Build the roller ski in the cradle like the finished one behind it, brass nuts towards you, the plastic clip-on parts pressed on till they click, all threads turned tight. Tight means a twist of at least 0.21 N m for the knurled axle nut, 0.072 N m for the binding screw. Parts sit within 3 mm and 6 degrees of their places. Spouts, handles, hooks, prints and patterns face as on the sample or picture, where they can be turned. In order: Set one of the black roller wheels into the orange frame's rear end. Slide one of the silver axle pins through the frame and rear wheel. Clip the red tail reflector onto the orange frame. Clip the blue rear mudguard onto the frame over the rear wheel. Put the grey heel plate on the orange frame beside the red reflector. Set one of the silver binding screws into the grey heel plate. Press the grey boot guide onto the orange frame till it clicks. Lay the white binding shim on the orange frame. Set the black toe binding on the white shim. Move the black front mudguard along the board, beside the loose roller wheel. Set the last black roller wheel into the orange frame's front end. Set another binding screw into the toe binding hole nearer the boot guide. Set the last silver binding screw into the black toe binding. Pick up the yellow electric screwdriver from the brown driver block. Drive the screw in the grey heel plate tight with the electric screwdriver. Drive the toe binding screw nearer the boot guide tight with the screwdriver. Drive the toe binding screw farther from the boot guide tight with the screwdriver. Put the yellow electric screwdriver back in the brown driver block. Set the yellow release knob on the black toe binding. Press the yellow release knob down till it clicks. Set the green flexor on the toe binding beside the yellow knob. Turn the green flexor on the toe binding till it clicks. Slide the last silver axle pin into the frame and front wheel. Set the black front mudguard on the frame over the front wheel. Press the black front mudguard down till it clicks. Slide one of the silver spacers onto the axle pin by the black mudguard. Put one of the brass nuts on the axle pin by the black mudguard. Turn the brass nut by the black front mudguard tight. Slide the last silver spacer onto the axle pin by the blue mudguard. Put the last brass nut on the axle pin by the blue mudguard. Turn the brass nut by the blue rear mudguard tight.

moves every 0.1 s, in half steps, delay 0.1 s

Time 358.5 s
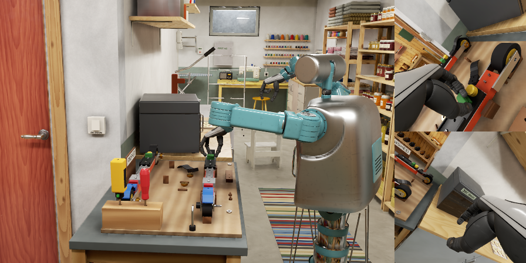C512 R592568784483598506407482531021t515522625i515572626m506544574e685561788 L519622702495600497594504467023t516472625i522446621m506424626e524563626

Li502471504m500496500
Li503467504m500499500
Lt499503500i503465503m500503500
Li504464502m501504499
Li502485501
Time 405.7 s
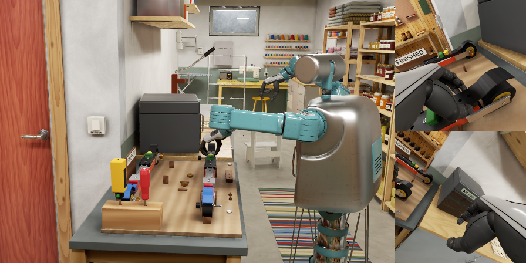C512 R592568784483598506407482531021t515522625i515572626m506544574e685561788 L519624719501592538600500497030t516476624i525432626m507432625e525567630

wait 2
L498502499
L498504499
L501506498499502502500
L501510498
L500514500
L498512499
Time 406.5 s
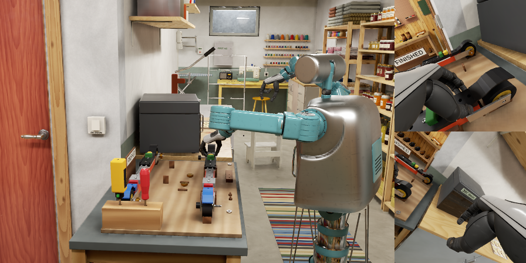C512 R592568784483598506407482531021t515522625i515572626m506544574e685561788 L518626718501593538600501497030t516476624i525432626m507432625e525568630

L500508500502500501500
L500504500
hold
hold
L500504500
L500508500
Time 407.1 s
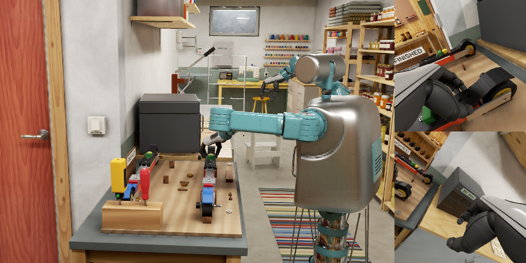C512 R592568784483598506407482531021t515522625i515572626m506544574e685561788 L518628718500592539600501497030t516476625i525432626m507432625e525569630

L500514500
L500520500
L500528500
L500536500
L500538500t503461484
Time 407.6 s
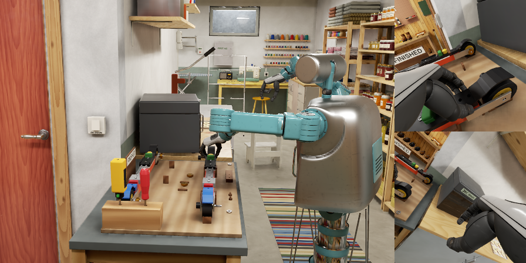C512 R593568784483598506407482531021t515522625i515572626m506544574e685561788 L518628718500592540600502496030t517477624i525432626m507432624e524570630

L500540500
L500540500
Le501508509
L500534500
L502528501
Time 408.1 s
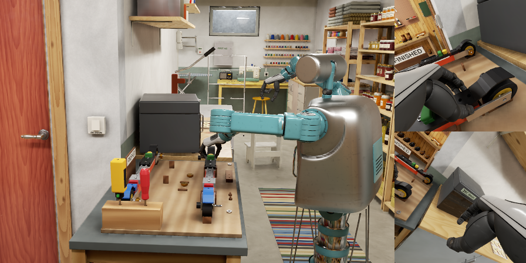C512 R593568783483598506407482531021t515522625i515572626m506544574e685561788 L518629718499591540600503496030t517477624i525433625m507433623e524570630

L502518501
L502506501
L502502501
L500498500
L500498500
